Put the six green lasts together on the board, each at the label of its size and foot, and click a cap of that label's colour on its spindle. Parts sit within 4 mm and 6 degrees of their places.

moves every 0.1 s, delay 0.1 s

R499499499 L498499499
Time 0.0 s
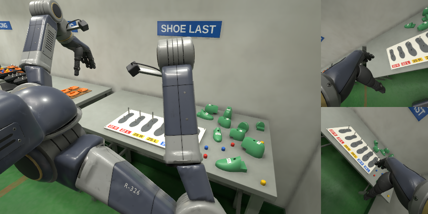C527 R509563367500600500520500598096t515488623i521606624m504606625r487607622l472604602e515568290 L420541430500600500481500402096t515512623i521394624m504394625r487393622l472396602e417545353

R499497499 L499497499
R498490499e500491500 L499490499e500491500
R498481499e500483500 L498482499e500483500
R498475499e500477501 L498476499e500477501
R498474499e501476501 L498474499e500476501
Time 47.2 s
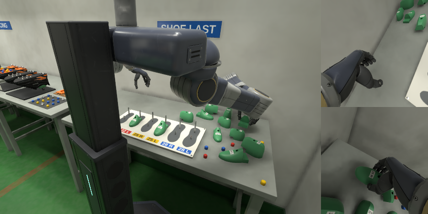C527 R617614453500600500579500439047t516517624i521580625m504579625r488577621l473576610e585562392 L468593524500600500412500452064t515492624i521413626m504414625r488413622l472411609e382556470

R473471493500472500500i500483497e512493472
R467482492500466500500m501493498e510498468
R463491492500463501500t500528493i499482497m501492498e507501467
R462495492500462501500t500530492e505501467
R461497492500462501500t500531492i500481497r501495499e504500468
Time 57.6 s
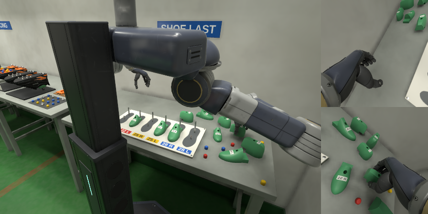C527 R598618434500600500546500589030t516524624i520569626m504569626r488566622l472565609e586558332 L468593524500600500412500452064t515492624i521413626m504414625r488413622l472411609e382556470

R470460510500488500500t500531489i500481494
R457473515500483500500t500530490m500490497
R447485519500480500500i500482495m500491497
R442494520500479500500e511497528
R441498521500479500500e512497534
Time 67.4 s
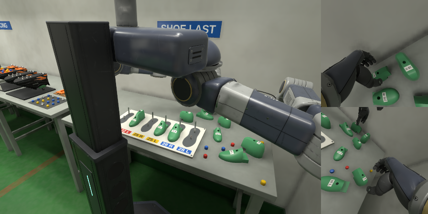C527 R608594400499600500536500593061t515509624i521585625m504584625r487585622l472587609e569540304 L587610500500600501460500408057t515489625i521417625m504417625r488416622l472414609e496554482

R504499497
hold
hold
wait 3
R497498501 L498499501
hold
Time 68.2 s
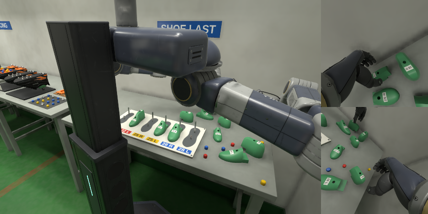C527 R610594399500600500537500593061t515509624i521585625m504584625r487585622l472587609e568541304 L586610501500600500460500408057t515489625i521417625m504417625r488416622l472414609e496554482

R498499501
hold
hold
L497505500
L495511500499500500500
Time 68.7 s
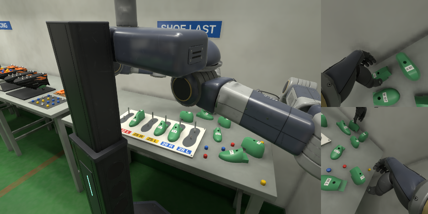C527 R610594399500600500537500593061t515509624i521585625m504584625r487585622l472587609e569540304 L586610501500600500460500408057t515489625i521417625m504417625r488416622l472414609e496554482

L495518501
L497522501
L497524500
L498522500t500496500i500504500m500504500r500504500l500505500
L498518500t500488500i500512500m500512500r500512500l500513500
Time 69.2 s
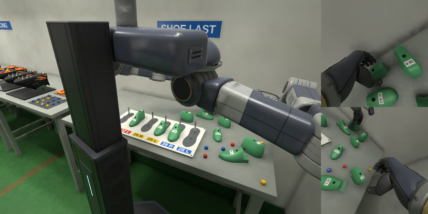C527 R610594399500600500537500593061t515509624i521585625m504584625r487585622l472587609e569540304 L585622501500600499460499408057t515489625i521417625m504417625r488416622l472414609e495559481

L498513500t500488500i500512500m500512500r500512500l500512500
L499508500t500489500i500512500m500512500r500512500l500511500
L499504500t500501500i500501500m500501500r500506500l500505500
Lt501484496i500507498m500503498
Lt503467490i500514496m500507497r500504499
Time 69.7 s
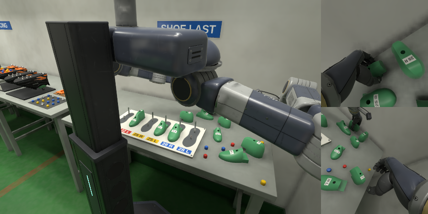C527 R610594399500600500537500593061t515509624i521585625m504584625r487585622l472587609e569540304 L585627501500600500460500408039t515482625i521429626m504428626r488431622l472430609e496561479

Lt504456482i499521493m500511496r500506498
Lt504458483
Lt503458483i499524493m500513496l500502500
Lm501514496
L498499500e501497500
